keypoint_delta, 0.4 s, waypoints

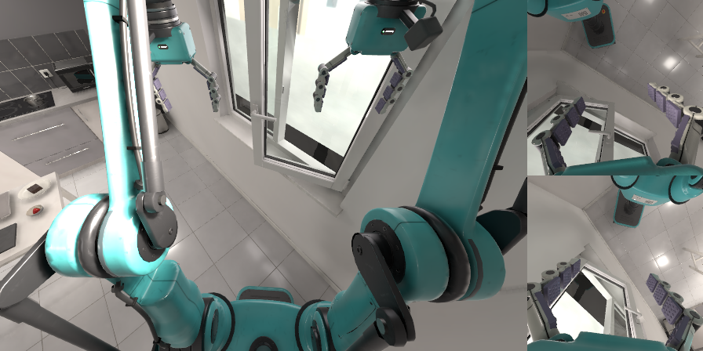R 177 197 342, 0 100 0, -100 0 5, 116. L -179 231 410, 2 100 1, -100 2 4, 111. Camera 1975, 0 77 64, 100 0 0

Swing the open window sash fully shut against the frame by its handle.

R500500500 L536584551583521529544441596
